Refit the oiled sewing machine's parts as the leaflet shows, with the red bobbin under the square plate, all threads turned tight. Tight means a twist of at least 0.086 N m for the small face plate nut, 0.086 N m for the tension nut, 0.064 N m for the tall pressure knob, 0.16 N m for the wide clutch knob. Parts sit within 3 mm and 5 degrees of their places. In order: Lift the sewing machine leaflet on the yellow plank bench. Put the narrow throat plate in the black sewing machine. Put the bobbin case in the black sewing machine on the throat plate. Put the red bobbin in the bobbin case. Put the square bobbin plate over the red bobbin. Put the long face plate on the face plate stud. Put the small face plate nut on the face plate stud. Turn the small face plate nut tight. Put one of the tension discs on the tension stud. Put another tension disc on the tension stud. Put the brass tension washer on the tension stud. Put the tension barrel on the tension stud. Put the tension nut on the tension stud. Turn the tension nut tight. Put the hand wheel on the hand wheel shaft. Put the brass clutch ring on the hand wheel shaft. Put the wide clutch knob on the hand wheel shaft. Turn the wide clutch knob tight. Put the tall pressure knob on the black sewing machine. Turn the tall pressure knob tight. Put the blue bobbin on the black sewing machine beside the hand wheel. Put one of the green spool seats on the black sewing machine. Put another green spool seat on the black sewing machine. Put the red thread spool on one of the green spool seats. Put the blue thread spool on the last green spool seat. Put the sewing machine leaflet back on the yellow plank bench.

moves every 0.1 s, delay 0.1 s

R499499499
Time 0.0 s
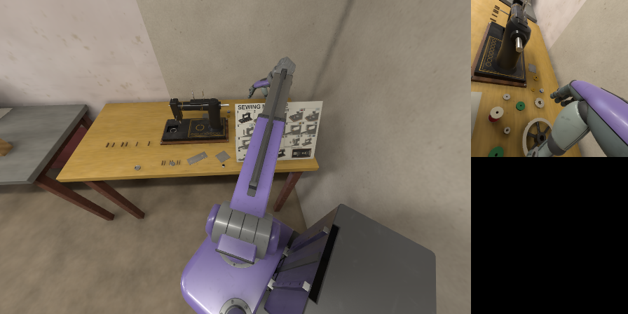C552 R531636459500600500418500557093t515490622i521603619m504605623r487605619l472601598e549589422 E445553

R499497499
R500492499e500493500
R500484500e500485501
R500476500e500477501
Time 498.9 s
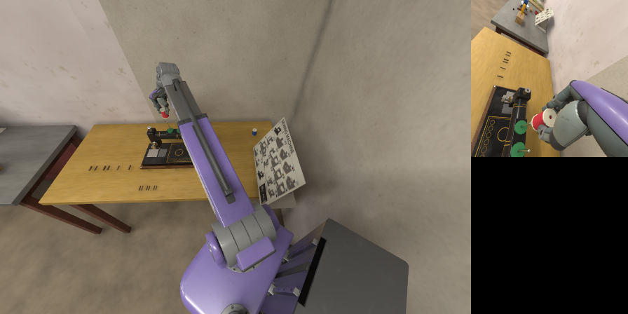C552 R413631422504600501412503547022t515527622i524564623m505564623r492528564l483531556e449585390 E445552

Rt502512497i499494499m501496499
hold
hold
Rt502513496
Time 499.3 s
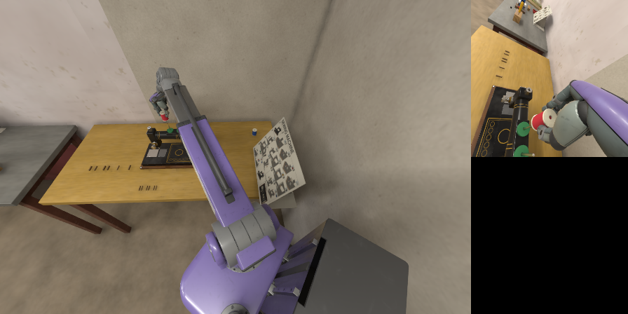C552 R412634421504600501413503548023t515527622i524564623m507565623r492528564l483531556e448589389 E445552

hold
R502499499
hold
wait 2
R500506499
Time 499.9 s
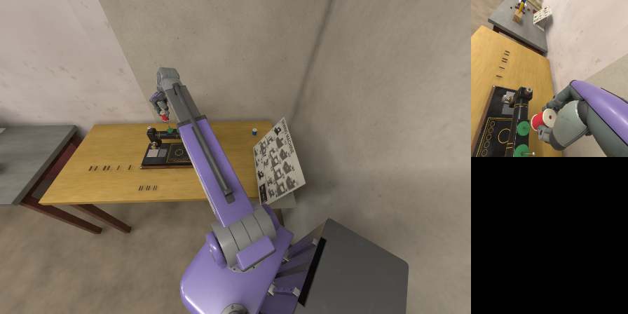C552 R412634421504600501413503548023t515527622i524564623m507565623r492528564l483531556e448589389 E445552

R500511499501500499500
R501512499
R501508500
R501505500
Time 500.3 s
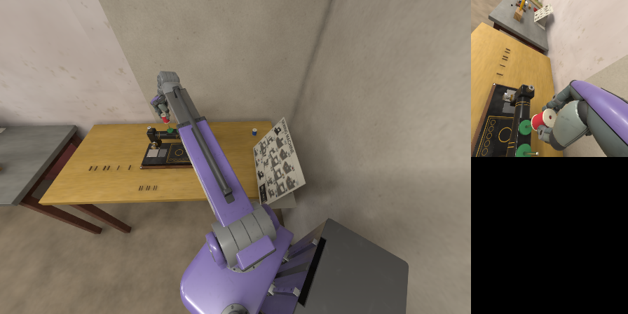C552 R412638421505600502413503548023t515527622i524564623m507565623r492528564l483531556e448591388 E445552

hold
hold
hold
R501508500
R501518500
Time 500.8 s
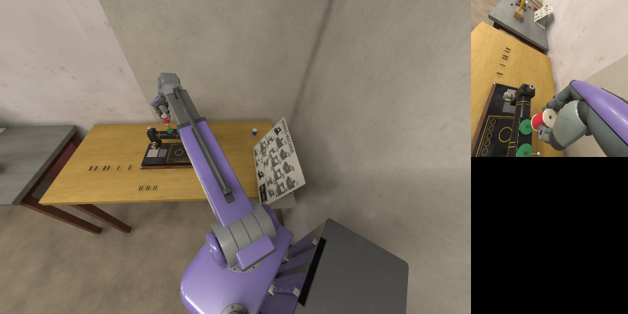C552 R412639421505600502413503548023t515527622i524564623m507565623r492528564l483531556e448593388 E445552

R501525499
R500526499
R500522499
R501515500
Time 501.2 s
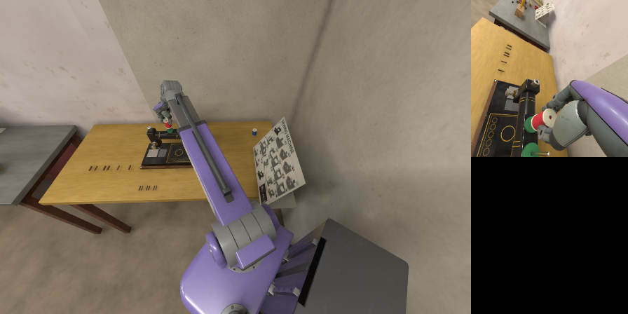C552 R412647421505600502413503548023t515527622i524564623m507565623r492528564l483531556e448600388 E445552

R501507499
hold
hold
hold
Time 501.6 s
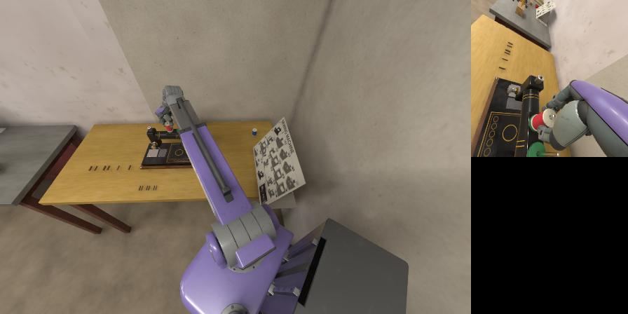C553 R412652421505600502413503548023t515527622i524564623m507565623r492528564l483531556e448604388 E445552

Rt501507498i499497499m500498499r500500499
Rt500501500i500499500m500500499r500500501
Rt500499500i500501500m500501500r499500500
R501500500i500501500r500500499
Rt500499500i500501500m500501500r500500499
Ri500502500m500502500r500500501l500500501
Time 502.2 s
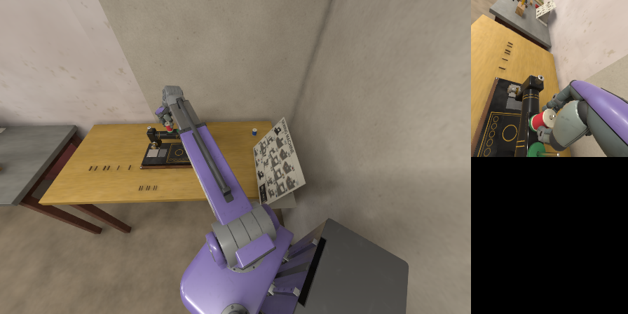C552 R412652421505600502413503548026t515525622i524565623m507566623r492528564l483531556e448604388 E445552

Rt500495500i500506500m500505500
Rt500493500i500511500m500508500r500500504l500499505
Rt500495500i500509500r500502509l500499508
Rt500499500l500500506
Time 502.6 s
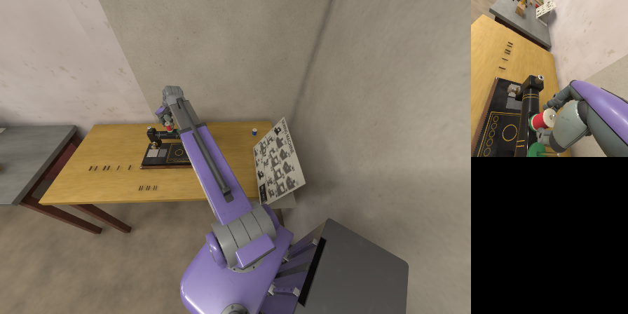C552 R413652421505600502413503548036t515521622i524572624m507571623r492528566l482531558e448604388 E445552

Ri500500499r499501505l500500506
Rr499501505l500502507
R501497499t500501500i500498500
R501488499t500499500i500501500m500502500r500501502
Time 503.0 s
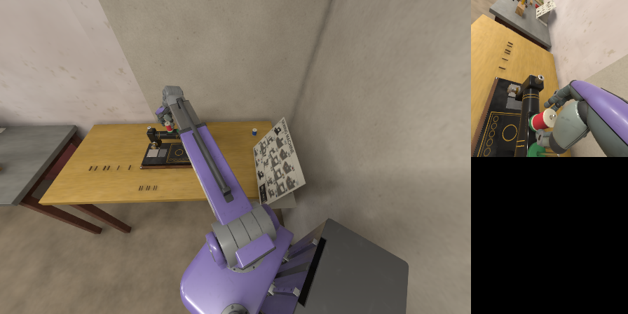C552 R413652421505600502413503548040t515520622i524575623m507575623r491530575l482531567e448604388 E445552

R500476500
R500465500
R504461501500501500500l500500501
R522475508499510501500
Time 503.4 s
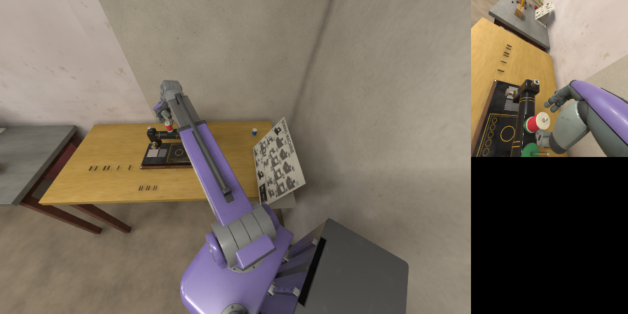C552 R412644421505600502413503548042t515519622i524576623m507577623r491531578l482532570e448597388 E445552

R542494517499520501500
R556509524499528501500
R561514526499531500500
R563518527499533500500
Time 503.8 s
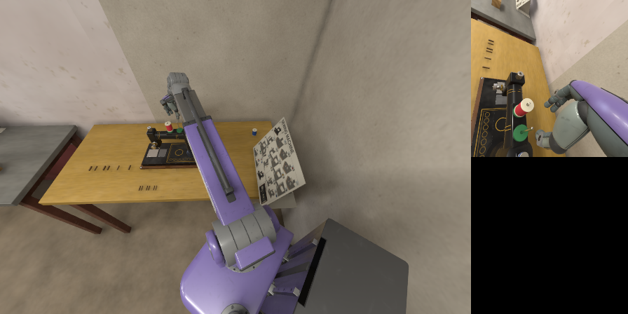C552 R426639427504600500425503567043t515519622i524576623m507577623r491531578l482532570e457593389 E445552

R562520526499533500500
R561524526499534499500
R560526525500534499500
R559528524501534498500
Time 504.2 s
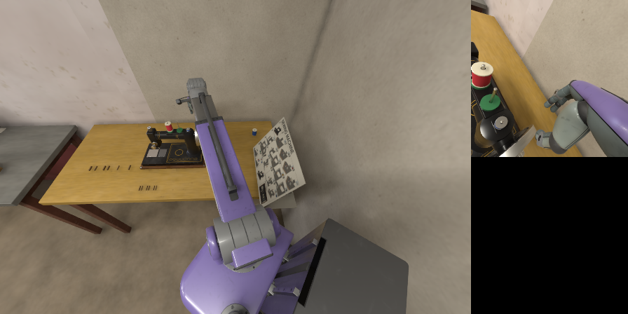C552 R450647437502600496462504592043t515519622i524576623m507577623r491531578l482532570e470600391 E445552

R559530523501534498500
R559531523501534498500
R559532522501534498500
R558532521501534497500
